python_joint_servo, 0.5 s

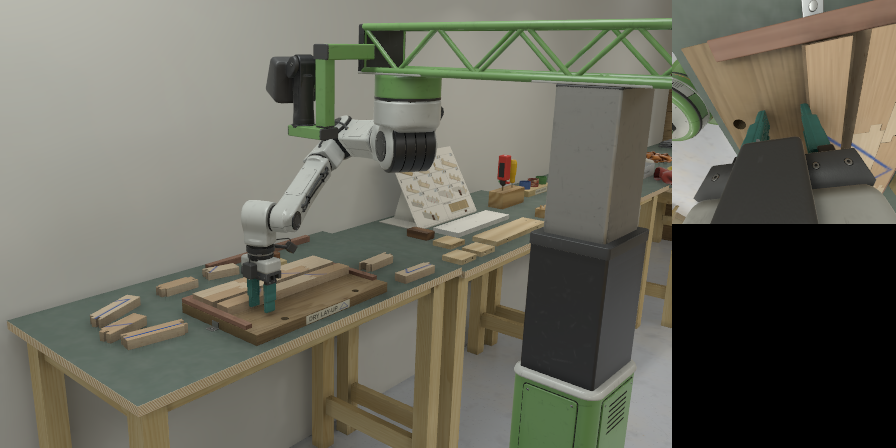R joints 30 88 -128 134 60 -64 20, 649 147 48, -1 0 -100, 100 3 -1, 47. Torso joints 502. Base. Camera -568 1139 677, 67 -69 -26, -72 -70 1
arm.servo_j([0.521, 1.544, -2.239, 2.340, 1.054, -1.125, 0.349])
arm.gripper.move(0.047)
torso.move(0.502)
base.move(0.000, 0.000, 0.000)

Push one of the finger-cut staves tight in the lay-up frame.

arm.servo_j([0.517, 1.550, -2.222, 2.295, 1.091, -1.110, 0.301])
